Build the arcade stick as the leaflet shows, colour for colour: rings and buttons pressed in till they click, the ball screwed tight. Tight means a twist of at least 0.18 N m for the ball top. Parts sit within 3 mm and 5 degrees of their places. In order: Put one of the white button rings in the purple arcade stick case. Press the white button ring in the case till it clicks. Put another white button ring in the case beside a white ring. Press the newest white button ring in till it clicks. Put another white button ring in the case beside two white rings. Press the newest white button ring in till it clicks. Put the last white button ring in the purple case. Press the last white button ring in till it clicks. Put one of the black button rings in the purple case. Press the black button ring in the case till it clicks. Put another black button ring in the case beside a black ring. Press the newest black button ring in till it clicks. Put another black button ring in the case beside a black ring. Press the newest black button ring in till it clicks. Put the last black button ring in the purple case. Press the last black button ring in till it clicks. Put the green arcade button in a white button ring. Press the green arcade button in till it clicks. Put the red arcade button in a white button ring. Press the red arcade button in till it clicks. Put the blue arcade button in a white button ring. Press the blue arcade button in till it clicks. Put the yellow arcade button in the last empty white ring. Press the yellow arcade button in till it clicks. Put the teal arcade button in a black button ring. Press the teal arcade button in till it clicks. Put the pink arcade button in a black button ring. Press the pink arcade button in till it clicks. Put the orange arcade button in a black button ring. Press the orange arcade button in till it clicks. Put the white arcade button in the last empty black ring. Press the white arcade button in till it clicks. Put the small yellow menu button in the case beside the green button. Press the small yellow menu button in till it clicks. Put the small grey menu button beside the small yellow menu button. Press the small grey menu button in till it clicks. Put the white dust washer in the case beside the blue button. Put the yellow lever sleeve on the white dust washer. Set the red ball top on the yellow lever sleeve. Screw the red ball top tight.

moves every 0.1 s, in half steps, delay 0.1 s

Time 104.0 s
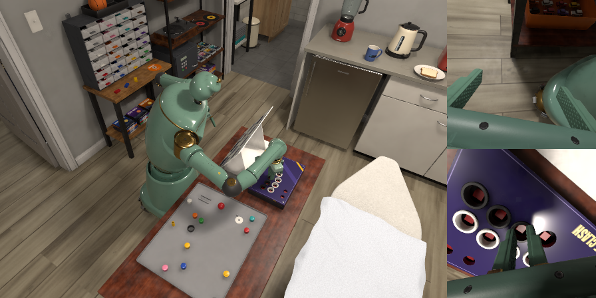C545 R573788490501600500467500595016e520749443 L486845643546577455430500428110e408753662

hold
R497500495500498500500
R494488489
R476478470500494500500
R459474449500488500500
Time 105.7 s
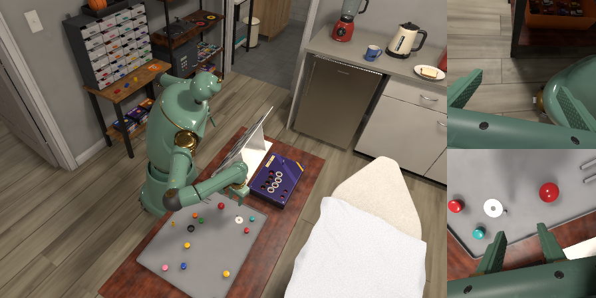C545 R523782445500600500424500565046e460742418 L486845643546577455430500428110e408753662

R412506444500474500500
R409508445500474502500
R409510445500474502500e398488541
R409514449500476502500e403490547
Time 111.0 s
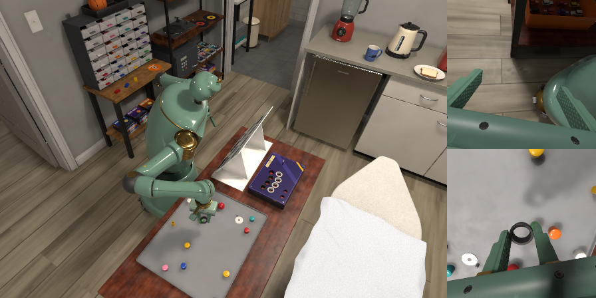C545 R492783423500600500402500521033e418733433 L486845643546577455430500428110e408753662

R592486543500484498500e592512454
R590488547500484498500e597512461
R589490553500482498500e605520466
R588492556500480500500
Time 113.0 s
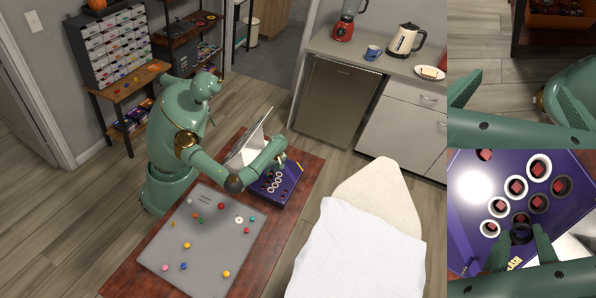C545 R573782494499600500410499457033e521745444 L486845643546577455430500428110e408753662

R511508534502496498500
R503504517
hold
R498498500
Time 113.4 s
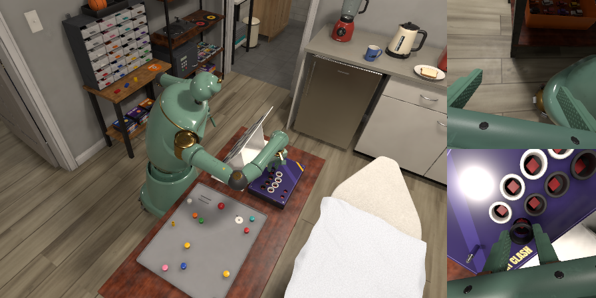C545 R575784500500600500411500454033e526746450 L486845643546577455430500428110e408753662

hold
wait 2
R498508500
R498516500
R498516500
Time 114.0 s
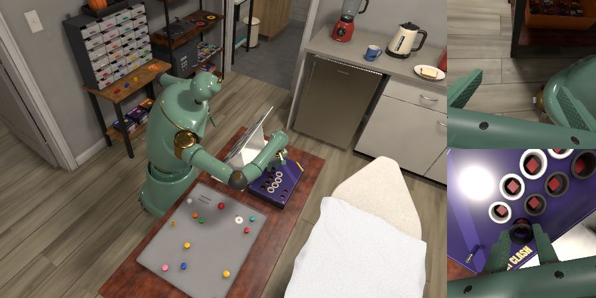C545 R575784500500600500411500455033e526747450 L486845643546577455430500428110e408753662

R500510498
R500508500
R498508500
R498506500
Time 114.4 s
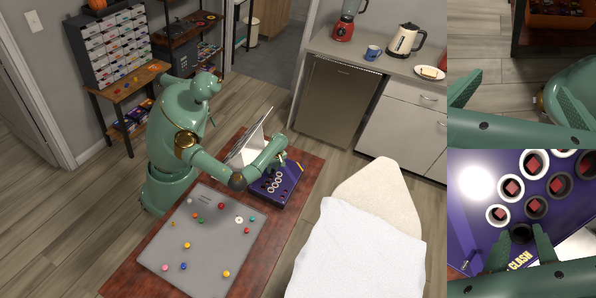C545 R575787500500600500411500455033e525749449 L486845643546577455430500428110e408753662

hold
R500500500
R500500500
hold
hold
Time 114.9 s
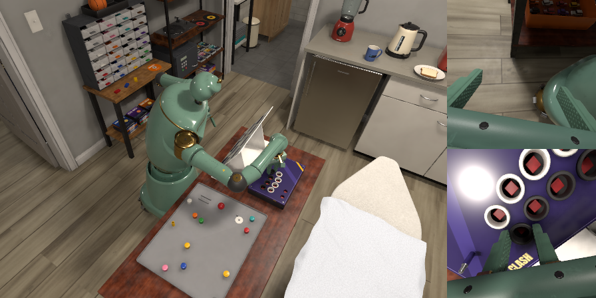C545 R575788500500600500411500455033e525749449 L486845643546577455430500428110e408753662

R498498500500500500515
R498498500500500500505
R500498500
R500490500
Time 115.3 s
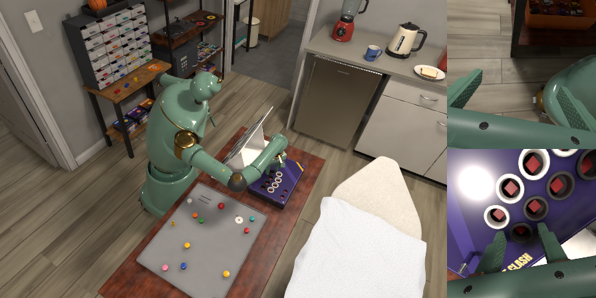C545 R575788500500600500411500455038e525749449 L486845643546577455430500428110e408753662

R500484502
R498486502
hold
R500498498
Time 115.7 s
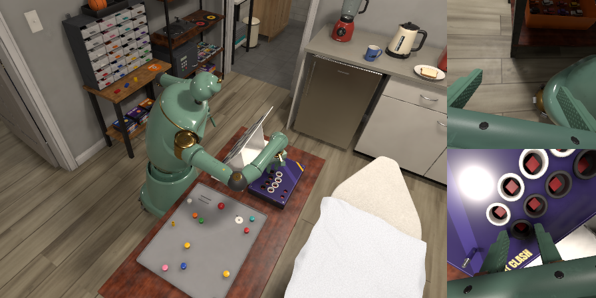C545 R575786500500600500411500455038e525748449 L486845643546577455430500428110e408753662

R500498498500500500478
hold
hold
hold
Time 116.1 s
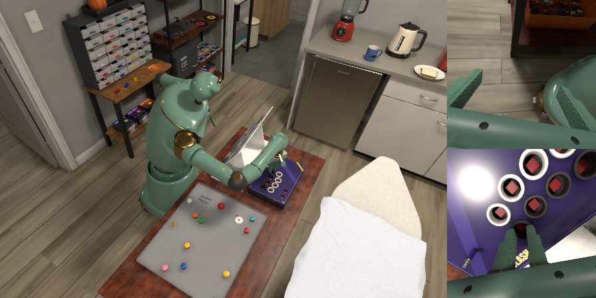C545 R575786500500600500411500455016e525747449 L486845643546577455430500428110e408753662

R500500502
R500506502
R498512500
R498514500
R498514500
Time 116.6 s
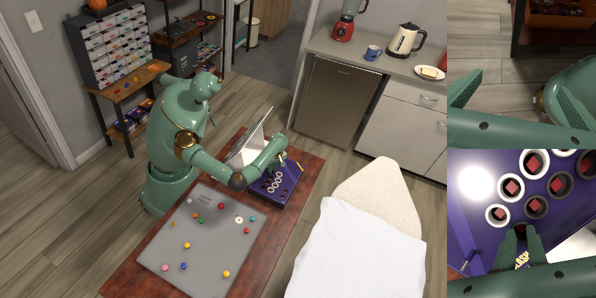C545 R575788500500600500411500455016e525748449 L486845643546577455430500428110e408753662

R500512500
hold
hold
R501500496
R500488488
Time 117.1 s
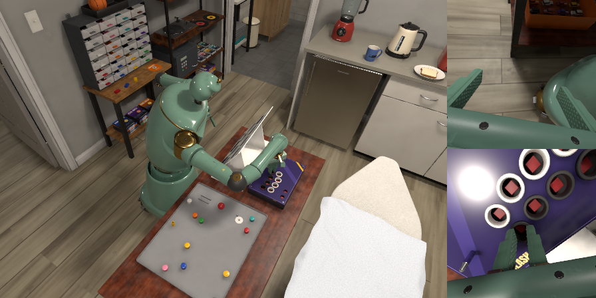C545 R575788500500600500411500455016e525749449 L486845643546577455430500428110e408753662

R500480464e486492484
R498478439e474490470
R491482418e461488455
R480484408500500500504e450488447
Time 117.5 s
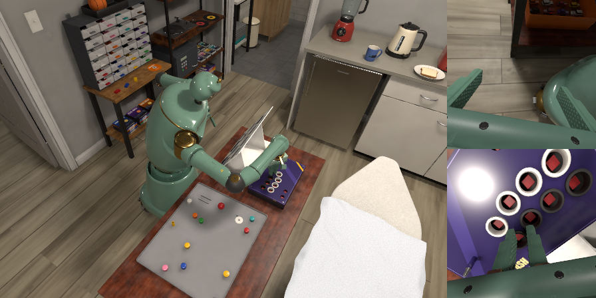C545 R575785492500600500411500455016e522747446 L486845643546577455430500428110e408753662

R469486404
R458488408500502500508
R449492413
R444494416498502502507
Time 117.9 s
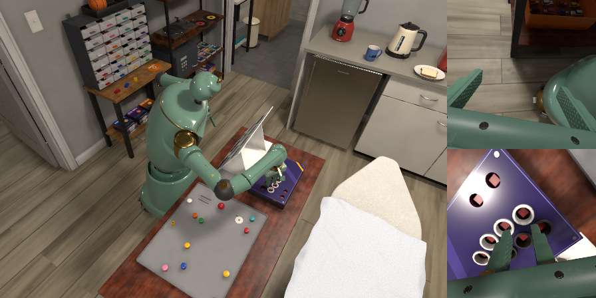C545 R569782472501600501411501455028e510745434 L486845643546577455430500428110e408753662

R438496421
R433496425
R428498428
R423502433
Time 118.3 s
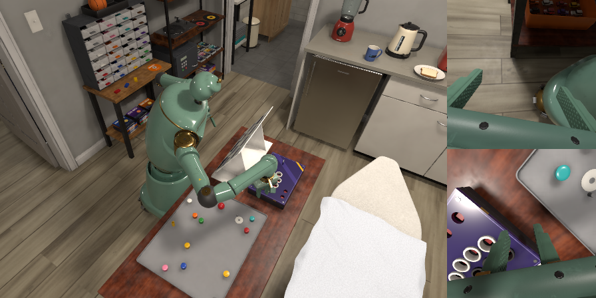C545 R556781455500600500410500456035e492743424 L486845643546577455430500428110e408753662

R419504439
R416504442
R413506446500502502500
R412508452
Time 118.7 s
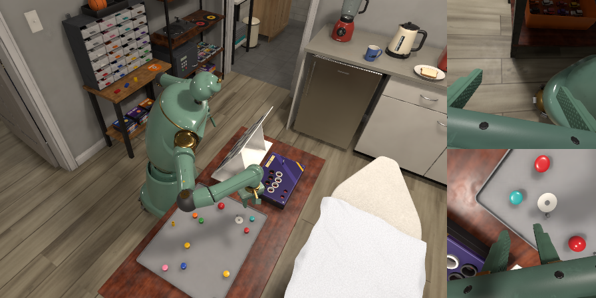C545 R539782441501600500410501456035e471743419 L486845643546577455430500428110e408753662

R408510457
R405510463
R403512471
R402514476e394492530
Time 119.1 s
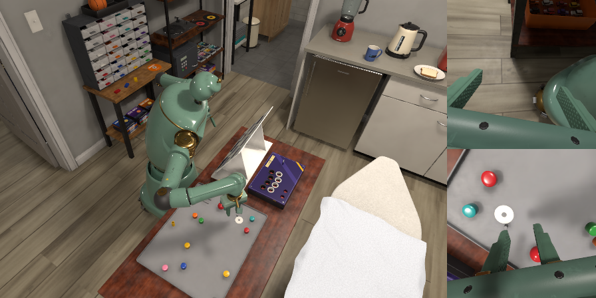C545 R519784432500600500410500456035e448740420 L486845643546577455430500428110e408753662

R401516484e401498537
R404518493500502500500e402500545
R413518502e414498547
R428514507e430498544
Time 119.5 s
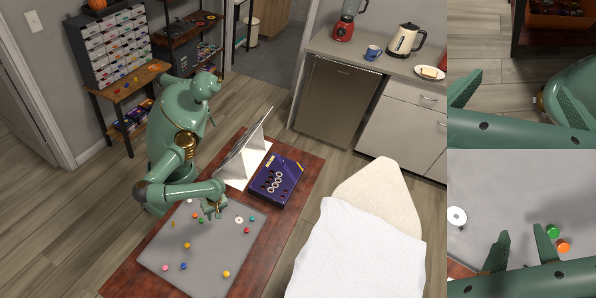C545 R498788428501600500410501457035e426739428 L486845643546577455430500428110e408753662

R446510508502500502500e454498533
R465508507
R483504503
hold
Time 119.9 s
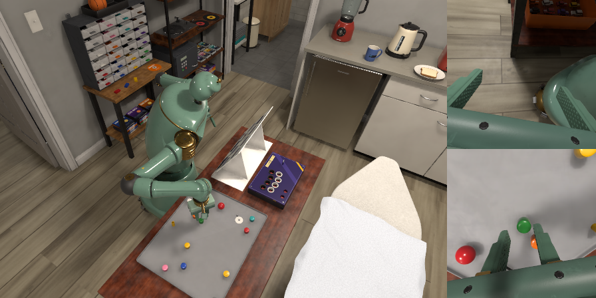C545 R486791430500600500410501457035e414739436 L486845643546577455430500428110e408753662

R498500500
hold
R500502500
R500512500
R502522500
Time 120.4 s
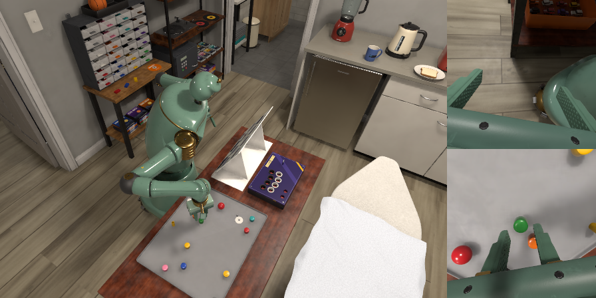C545 R486791430500600501410500457035e413739436 L486845643546577455430500428110e408753662

R500524500
R500522500
R500518502
R500510500
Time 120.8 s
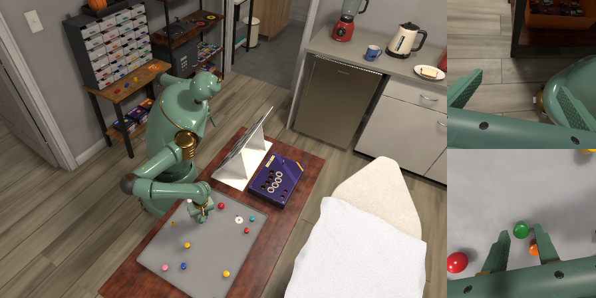C545 R486796430500600501410500457035e414740436 L486845643546577455430500428110e408753662

R500504500
R500502500
hold
hold
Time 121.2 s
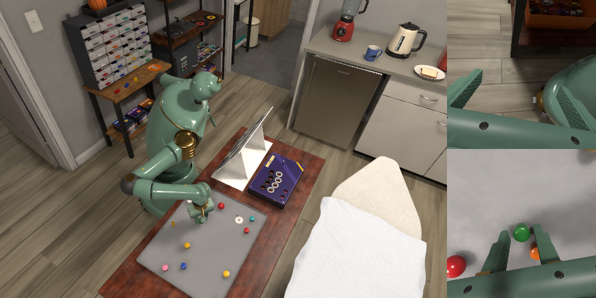C545 R486798430500600501410500457035e414740436 L486845643546577455430500428110e408753662

R500498500500500500465
hold
hold
hold
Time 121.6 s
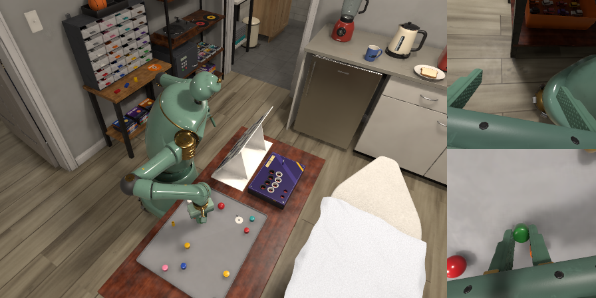C545 R486798430500600501410500457022e414740436 L486845643546577455430500428110e408753662

hold
R498492500e498506502
R498482500
R500470500
R500460502
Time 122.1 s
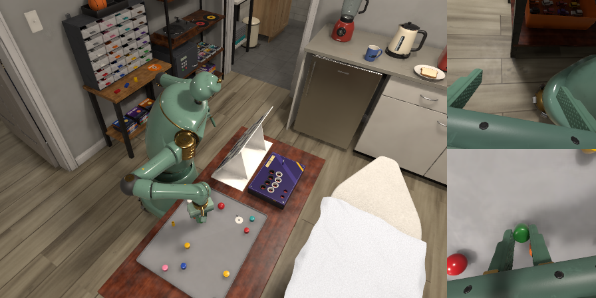C545 R486796430500600500410500457023e413741436 L486845643546577455430500428110e408753662

R500460500
R500466500
R500480500e502500498
hold
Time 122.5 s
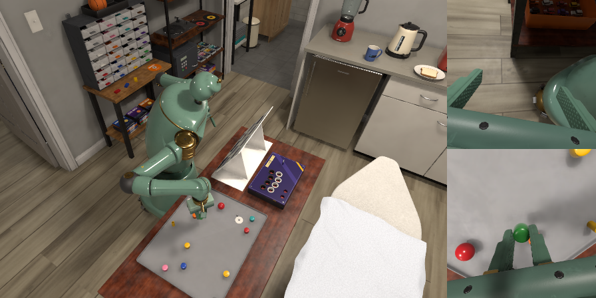C545 R486788430500600501410500457023e414737436 L486845643546577455430500428110e408753662

hold
hold
R512490500
R527482498
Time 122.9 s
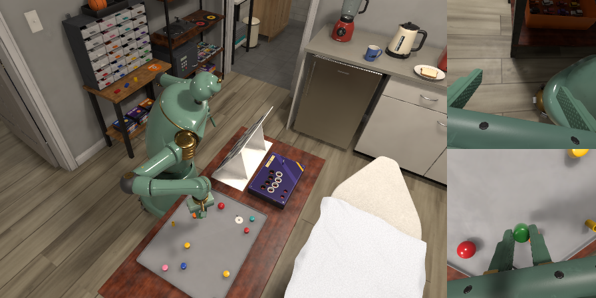C545 R486787430500600501410500457023e414738436 L486845643546577455430500428110e408753662

R546476501
R562474508
R576474516e580502454
R588476522e597510453
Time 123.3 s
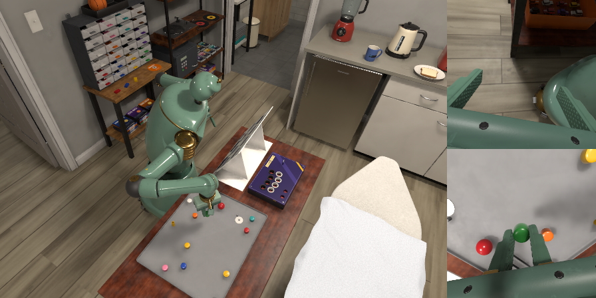C545 R495782430500600501410500457023e423736430 L486845643546577455430500428110e408753662

R593478527e604512458
R592484531
R592488535
R591490539
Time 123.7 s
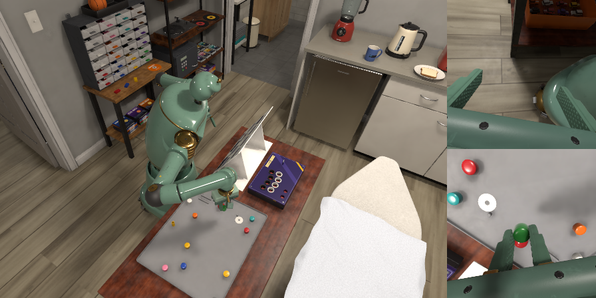C545 R515778436499600501410500457023e446738420 L486845643546577455430500428110e408753662

R591494541498498498500
R588496542
R588498544
R588500548
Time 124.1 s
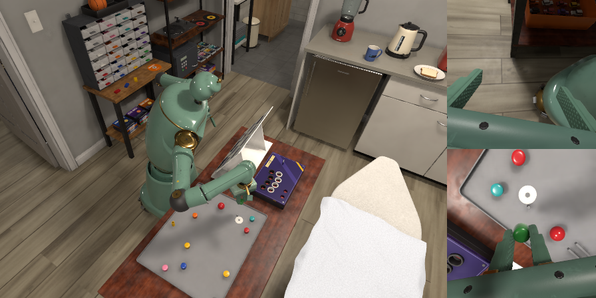C545 R534776444499600500410499456023e470743419 L486845643546577455430500428110e408753662

R585504550
R583506552e587502528
R581510553e582494533
R578510555500498498500
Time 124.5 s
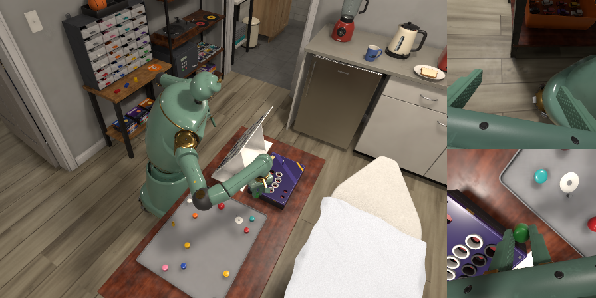C545 R553777455499600500410499457023e492745424 L486845643546577455430500428110e408753662

R565512553
R551514547
R537514536
R522510526
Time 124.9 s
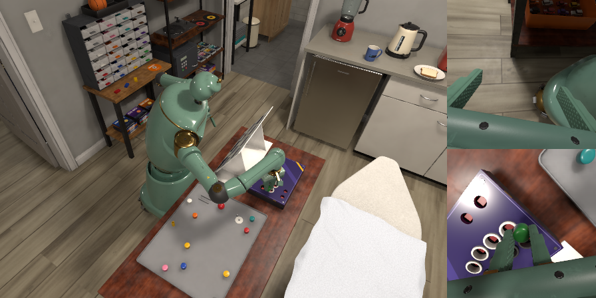C545 R567780467499600500410499456023e507745432 L486845643546577455430500428110e408753662

R510504512
hold
hold
R498500500
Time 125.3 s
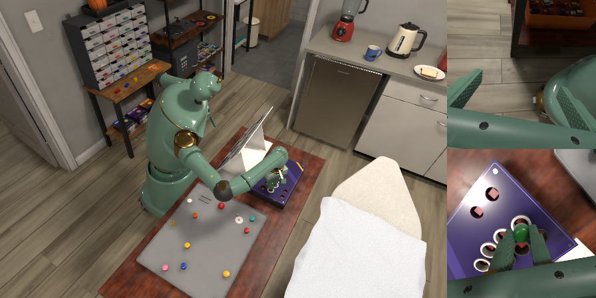C545 R571781470500600500410500456023e511746435 L486845643546577455430500428110e408753662

hold
R500508500
R502514500
R502516500
R500512500
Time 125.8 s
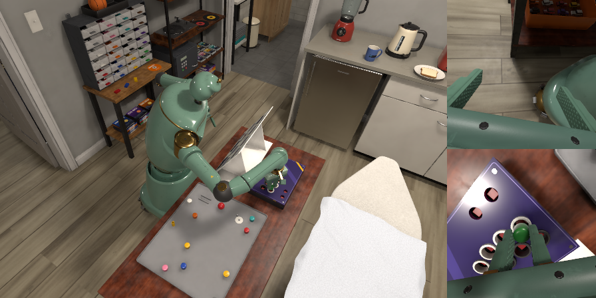C545 R571783470500600500410500456023e511747435 L486845643546577455430500428110e408753662

R498508500
R498510500
R498512500
R500510500
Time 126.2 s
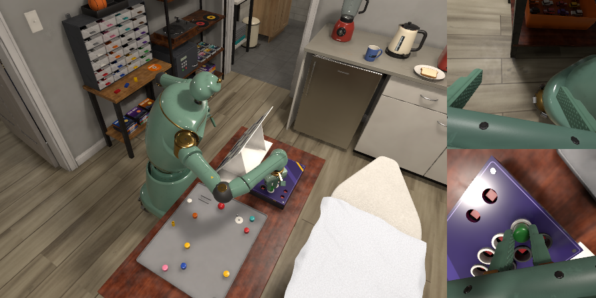C545 R571786470500600500410500456023e510748434 L486845643546577455430500428110e408753662

R500506500
hold
hold
hold
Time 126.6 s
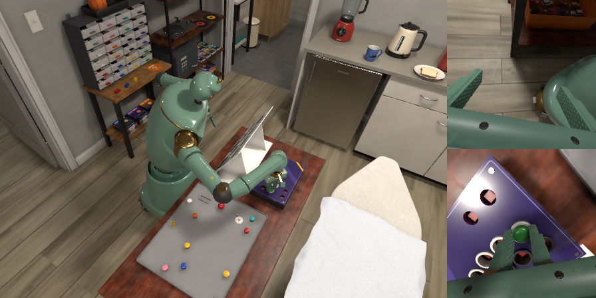C545 R571788470500600500410500456023e510749434 L486845643546577455430500428110e408753662

hold
R498500500500500500514
R498500500500500500506
R500498500
R500488502
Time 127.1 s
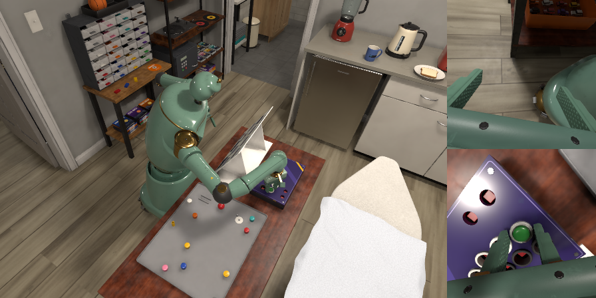C545 R571788470500600500410500456029e510749434 L486845643546577455430500428110e408753662

R500480502
R498482500
R498492500
hold
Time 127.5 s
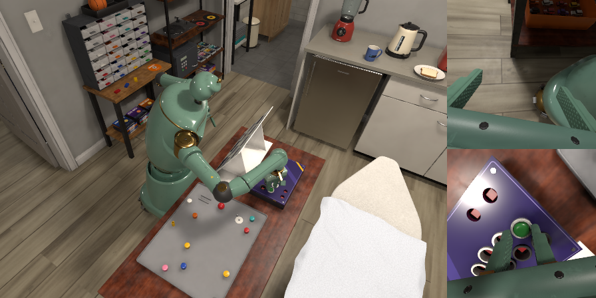C545 R571785470500600500410500456029e510748434 L486845643546577455430500428110e408753662

R500498500500500500471
R500498500
hold
hold
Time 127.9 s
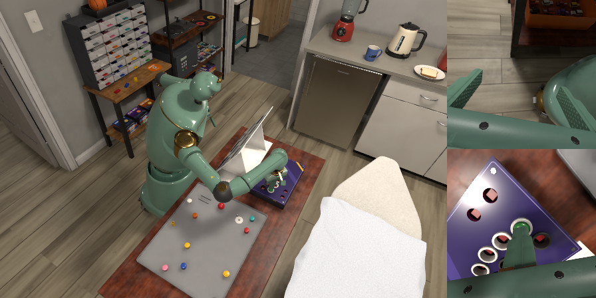C545 R571785470500600500410500456000e510748434 L486845643546577455430500428110e408753662

R500500500
R500506500
R498512500
R498514500
R498512500
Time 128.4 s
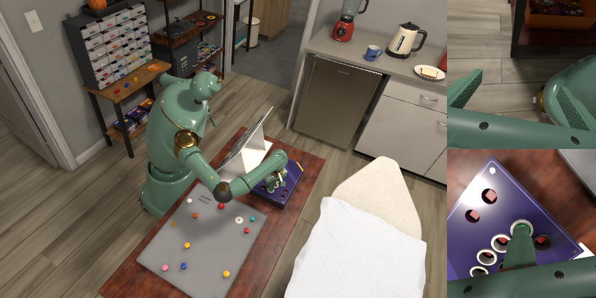C545 R571786470500600500410500456000e510748434 L486845643546577455430500428110e408753662

R500510500
hold
hold
R498496498
R493484491
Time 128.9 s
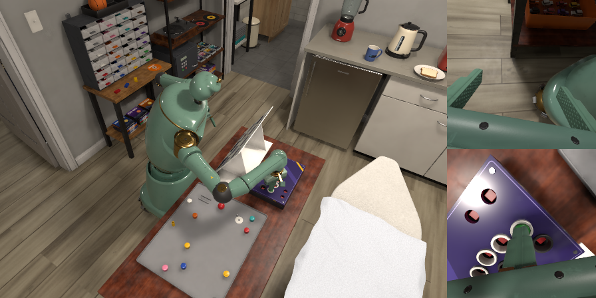C545 R571786470500600500410500456000e510749434 L486845643546577455430500428110e408753662

R482472471
R467470450500500500520
R456476430
R450486419500500500521
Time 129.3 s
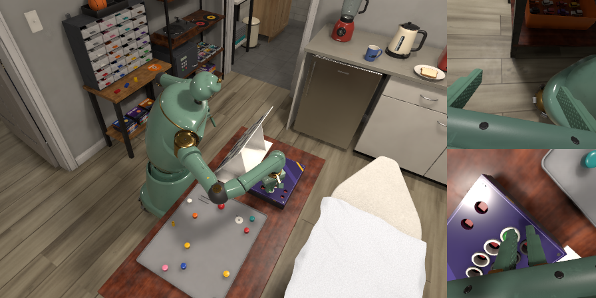C545 R566782462500600500410500456020e505746431 L486845643546577455430500428110e408753662

R447494415
R445500414500502500500
R447508415
R449512415
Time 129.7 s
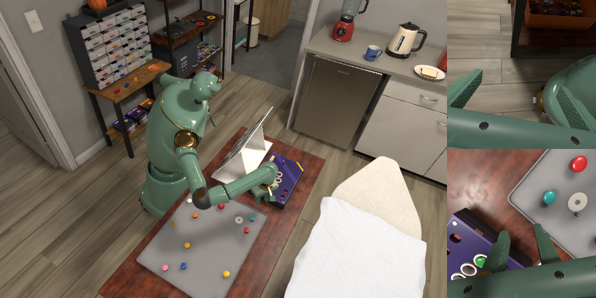C545 R555781444501600501410501456036e489744423 L486845643546577455430500428110e408753662

R449518415
R448524419
R454528430
R463530441
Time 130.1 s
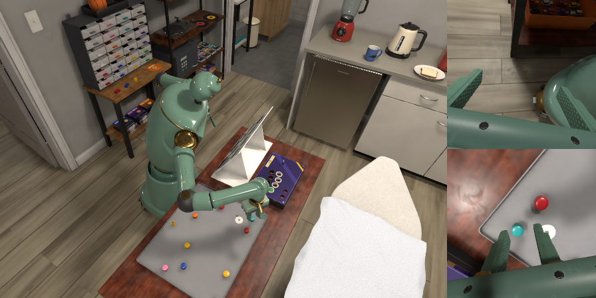C545 R544786426501600501410501457036e474744419 L486845643546577455430500428110e408753662

R474526457
R484518475
R492510489
hold
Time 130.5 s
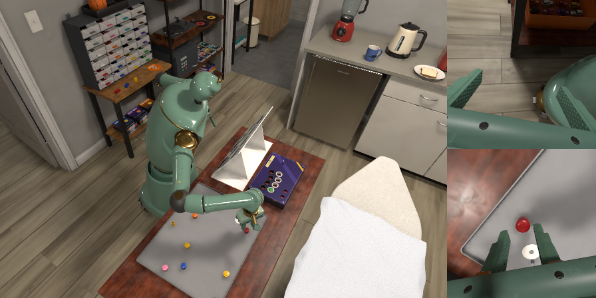C545 R539791418500600501410501457036e467743419 L486845643546577455430500428110e408753662

hold
R500498500
R500500500
R500510502
R497522504
R498526502
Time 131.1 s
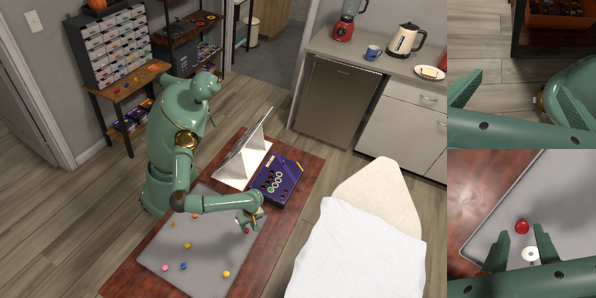C545 R539792418500600500410501457036e467743418 L486845643546577455430500428110e408753662

R498522502
R498516500
R498512500
hold
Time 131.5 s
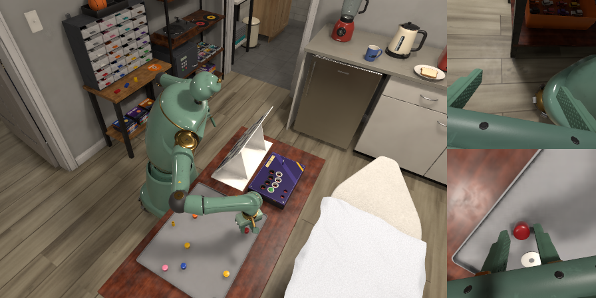C545 R539797418500600500410500457036e466744418 L486845643546577455430500428110e408753662

R500502500
hold
R500500500500500500464
hold
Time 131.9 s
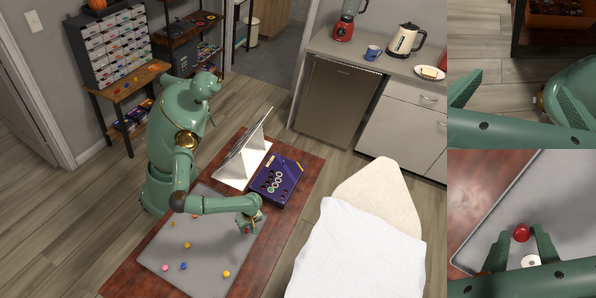C545 R539798418500600500410500457036e466744418 L486845643546577455430500428110e408753662

hold
hold
R498494500
R498488500
R500476500
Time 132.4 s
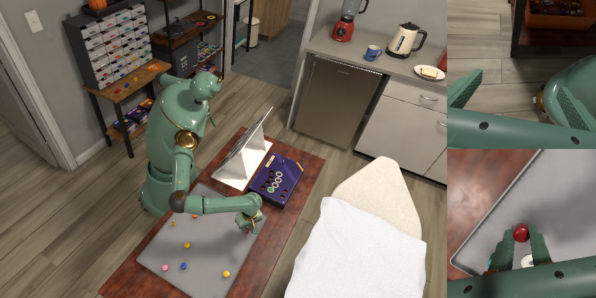C545 R539798418500600500410500457023e466744418 L486845643546577455430500428110e408753662

R500462500
R500456500
R500460502
R500472500
